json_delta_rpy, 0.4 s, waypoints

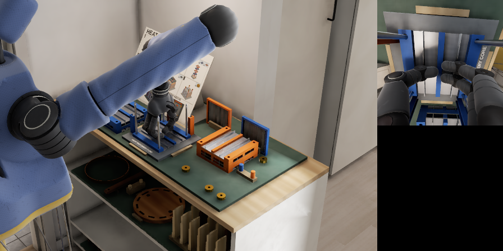R 618 -65 37, 0 0 -100, -100 -1 0, 4, tips 0 -15 159, 15 12 161, -15 12 161. Camera -580 -1558 1247, 57 64 -52, 75 -67 0

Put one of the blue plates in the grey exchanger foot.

{"arm": {"position": {"x": 0.0, "y": 0.2, "z": 0.0}, "grip": 0.02, "thumb": {"thumb_x": 0.0, "thumb_y": 0.0, "thumb_z": -0.5}, "index": {"index_x": 0.0, "index_y": 0.0, "index_z": -0.5}, "middle": {"middle_x": 0.0, "middle_y": 0.0, "middle_z": -0.5}}}
